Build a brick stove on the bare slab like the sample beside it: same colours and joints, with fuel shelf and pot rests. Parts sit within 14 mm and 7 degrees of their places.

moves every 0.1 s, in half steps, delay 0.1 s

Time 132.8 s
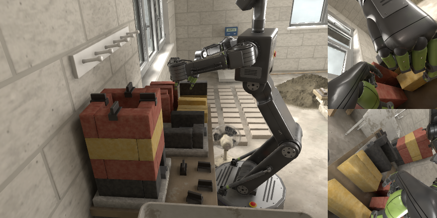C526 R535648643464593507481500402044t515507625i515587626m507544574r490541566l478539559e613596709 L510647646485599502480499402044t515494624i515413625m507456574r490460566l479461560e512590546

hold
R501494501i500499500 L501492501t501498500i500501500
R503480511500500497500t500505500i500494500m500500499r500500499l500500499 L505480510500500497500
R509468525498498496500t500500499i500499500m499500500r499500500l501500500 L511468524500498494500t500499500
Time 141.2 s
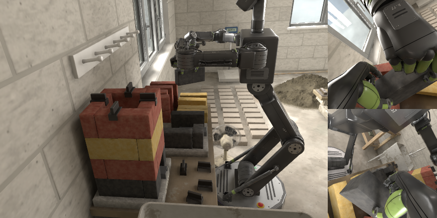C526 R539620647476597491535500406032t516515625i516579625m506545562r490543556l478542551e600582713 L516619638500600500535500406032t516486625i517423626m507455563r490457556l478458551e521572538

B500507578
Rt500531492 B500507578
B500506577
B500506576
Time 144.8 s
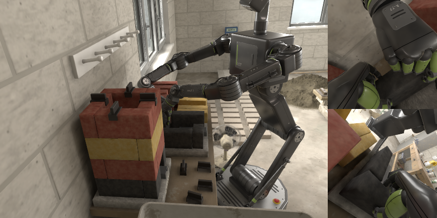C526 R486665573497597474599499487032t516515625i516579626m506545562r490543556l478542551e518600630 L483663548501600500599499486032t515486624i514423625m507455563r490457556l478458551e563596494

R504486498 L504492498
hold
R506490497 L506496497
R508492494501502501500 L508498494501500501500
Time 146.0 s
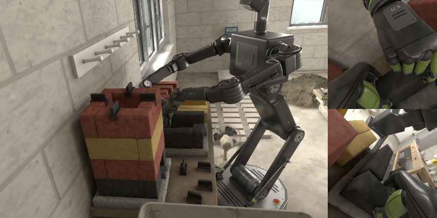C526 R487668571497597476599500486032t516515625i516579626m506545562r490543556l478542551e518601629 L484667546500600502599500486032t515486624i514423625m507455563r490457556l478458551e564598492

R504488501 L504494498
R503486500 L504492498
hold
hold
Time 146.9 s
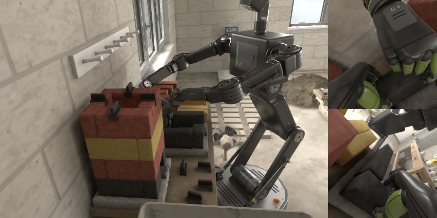C526 R487668571497597476599500486032t516515624i516579626m506545562r490543556l478542551e518601628 L484667546500600502599500486033t515487624i515423625m507455563r490457556l478458551e564598492

Rt500497500i500503500 Lt500503500i499497500
Rt500495500i500504500 L503498500t500505500i500496500
Rt499490500i499509500m500499505r500498503l501498502 Lt501508500i501491500m500501505r500501502l500501501
Rt499493500i499507500m500499506r500498506l501498505 Lt501505500i501493500m500502507r500502506l501502505
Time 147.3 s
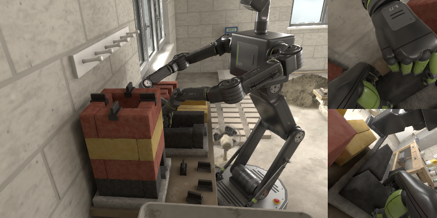C526 R487667571497597476599500486037t516512625i516582626m506545562r490543556l478542551e518601628 L484666546500600502599500486037t514490624i514420625m507455563r490457556l478458551e564598492

Rt499497500i499502500m500500506r500498506l500499504 Lt501502500m500502507r500502504l500502504
R504498501m500500506r500500503l500499503 L503496500t500499500m500500506r500502507l501501506
R504484501m500500505r500500502l500500502 L504482498m499500505
R504468501m500499505r500500502 L504466498r500501505l501501504
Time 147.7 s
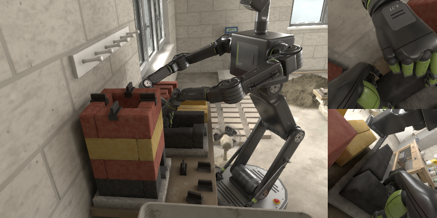C526 R487667571497597476599500486045t515506625i515587626m506544571r490540562l478539556e518601628 L484666546500600502599500486044t515494624i515413625m507457572r490460562l478460556e564598493

R516458501l500500502 L516458501t500499500m500500502l500500502
R531458505500502500500r500500502 L530458503499502499500
R554466509496512502500r500500502l500500502 L547466508494512500500
R577478514492520503500r500500502e523500595 L560476515489520503500e508478474
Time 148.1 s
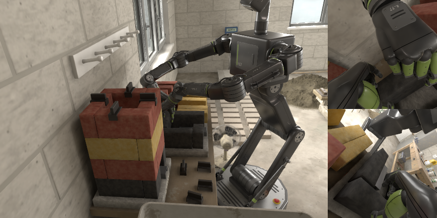C526 R491659572496597476599500484044t515506625i515587626m506543574r490540564l478539558e518599634 L488658547500600501599500484043t515493624i515413625m506457574r490460566l479461559e565595489

R588486517490526502500e533498602 L567484519486526503500
R591490517487528502500l501500501 L569488520486526503500
R587492512487526502500 L566492517486526503500
R581492510490524502500 L561492516487524505500
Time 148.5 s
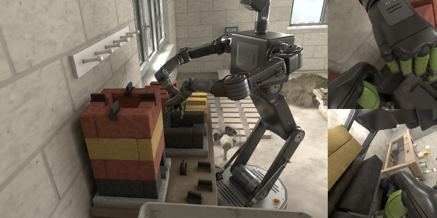C526 R509657575488594469594501466044t515506625i515587626m506543574r490540566l479539559e525598656 L502655551497600491594500466043t515493624i515413625m506457574r490460566l479461559e566591483

R564494508493516502500 L550494511492516503500
R545494504 L540496507497508500500
R526496502497502500500 L521496503
L508498500
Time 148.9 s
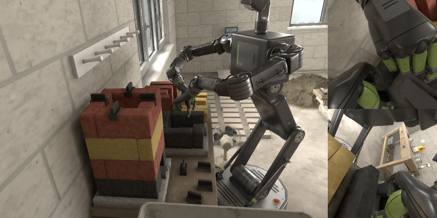C526 R522656577484593467590500457044t515506625i515587626m506543574r490540566l479539560e532597668 L512654553493599486590500456043t515493624i515413625m506457574r490460566l479461559e568590480

hold
hold
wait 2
R503498497
R501500499 L503496497
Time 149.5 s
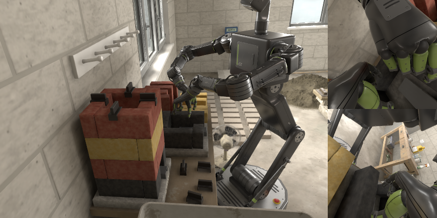C526 R522656577484593466590500456044t515506625i515587626m506543574r490540566l479539560e533597668 L512654553494599486590500456043t515493624i515413625m506457574r490460566l479461559e568590480

R501500499 Le499490499
hold
L503498500
hold
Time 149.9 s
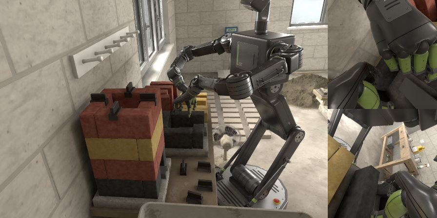C526 R522656577484593466590500456044t515506625i515587626m506543574r490540566l479539560e533598668 L512654553494599487590500456043t515493624i515413625m506457574r490460566l479461559e568589480

B500500497
B500500488
B500500474
B500499460
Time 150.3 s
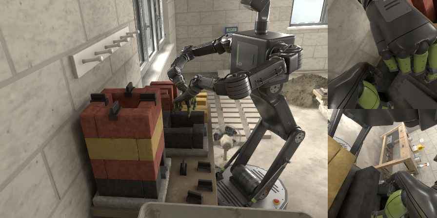C526 R522656579483593467589500454044t515506625i515587626m506543574r490540566l479539560e534598670 L511654555494599487589500454043t515493624i515413625m506457574r490460566l479461559e566589481

B501499448
B501499439
B500499432
B500499429
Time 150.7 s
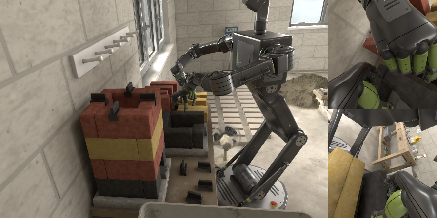C526 R523656596478593470580500440044t515506625i515587626m506543574r490540566l479539560e549598682 L509654575491599488580500440043t515493624i515413625m506457574r490460566l479461559e553589491

B501499428
B501499431
B500500437
B500500446
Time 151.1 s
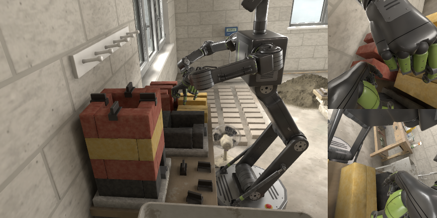C526 R530656618472593475565500424044t515506625i515587626m506543574r490540566l479539560e574598696 L512654599489599490565500424043t515493624i515413625m506457574r490460566l479461559e536589508

B500499456
B500499469
B500500484
hold
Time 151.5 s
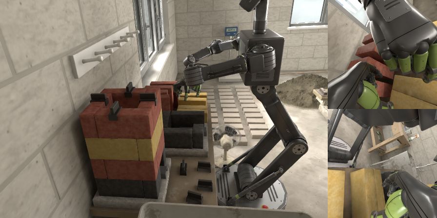C526 R536656628469593479556500417044t515506625i515587626m506543574r490540566l479539560e591598702 L515654613488599491556500417043t515493624i515413625m506457574r490460566l479461559e527589521

hold
hold
hold
hold
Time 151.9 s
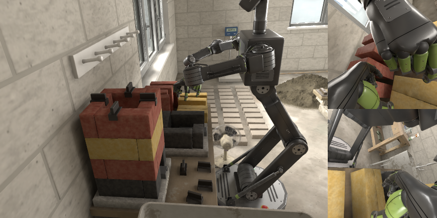C526 R536656628469593479556500417044t515506625i515587626m506543574r490540566l479539560e592598702 L515654612488599491556500417043t515493624i515413625m506457574r490460566l479461559e527589522

R503476497499502501500t500499500i500501500 L500476500499502501500i500501500
R498454496497506503500t500504500i500496500m500500499r500500499 L493454499499506504500t500495500i500505500m500500499r500500499
R483440489497516506500t500502500i500499500m500501500r499500500 L472438501497516509500t499500500i500501500m499500500r500499500
R463438482496526510500t500506500i500494500m500500499r500500499l500500499 L449438502493526513500t500495500i500505500m500500499r500500499
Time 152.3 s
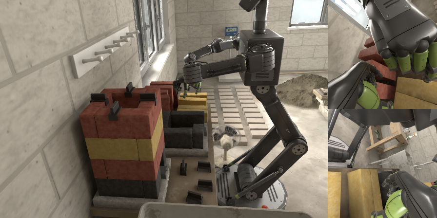C526 R535650628467592479552500415042t515507625i515585626m506543574r490540566l479539560e593596703 L514648613485598491552500415040t515491624i515416625m506457574r490460566l479461559e526586522

R444448475495530512500t500499500i500501500m500500501r500500501l500499500 L431450501492530514500t500501500i500498500m500500501r500500501
R432464473493532513500t500505500i500494500m500500499r500500499l500500499 L419464499493532516500
R425476469495532514500t500498500i500503500m500500501r500500501l500500501 L414476496495532517500e499474501
R425484466495532514500 L413486493496532519500
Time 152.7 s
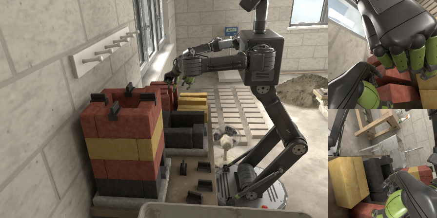C526 R521640623454588485531500405037t515511625i515582626m506544574r490540566l479539559e589595702 L497638614473596490532500405040t515491624i515415625m506457575r490460566l478461559e526577521

R424490465496532516500 L415490492498532520500
R422494463498532514500e451506471 L415494489498532520500
R418496465499526513500 L413498488498526517500
R417502469499520510500 L415504486499520513500
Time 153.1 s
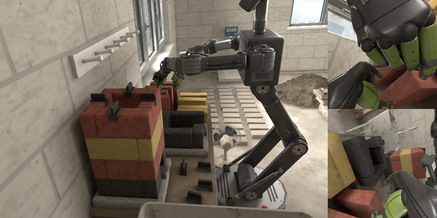C526 R503638616443582495509500400041t515508625i515586626m506544575r490540567l479539560e580596696 L477636612459591496509500400041t515492624i515414625m506457575r490460566l478460559e526576521

R437514480500512506500 L434512488500512508500
R463520490 L463520493
R486514495 L487512496
L500502497
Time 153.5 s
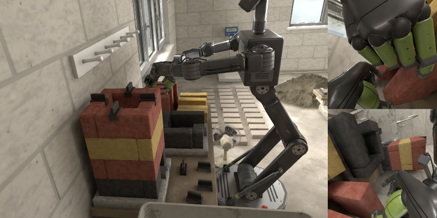C526 R490641613440580499501500400041t515508625i515586626m506544575r490540567l479539560e571599689 L464640611455589500502500400041t515492624i515414625m506457575r490460566l478460559e526582525

hold
hold
R500514500 L504510498
R500528500 L506526500
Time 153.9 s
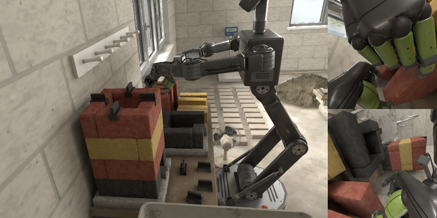C526 R491641613440580499502500400041t515508625i515586626m506544575r490540567l479539560e571599689 L464640611454589500501500400041t515492624i515414625m506457575r490460566l478460559e526583526

R501540499 L506540500
R501544499 L506544500e503522514
R501540499 L504538498
R501528499 L503526497500500500500
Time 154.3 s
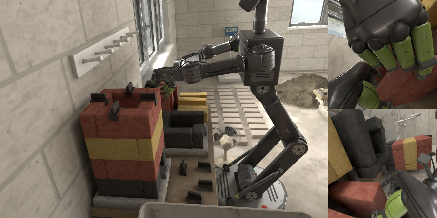C526 R490651613440580499502500400041t515508625i515586626m506544575r490540567l479539560e572603688 L465649611454589499501500400041t515492624i515414625m506457575r490460566l478460559e527587527

R503516497 L503516497
hold
R503498497 L504496498
hold
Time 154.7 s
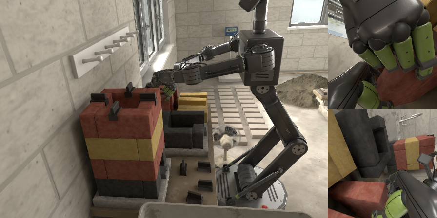C526 R490654613440580499502500400041t515508625i515586626m506544575r490540567l479539560e572605687 L465653611455589499501500400041t515492624i515414625m506457575r490460566l478460559e527589528

Rt500504500i500497500 Lt500495500i500505500
hold
Li500505500
Rt500503500i500497500 Lt500497500i500505500
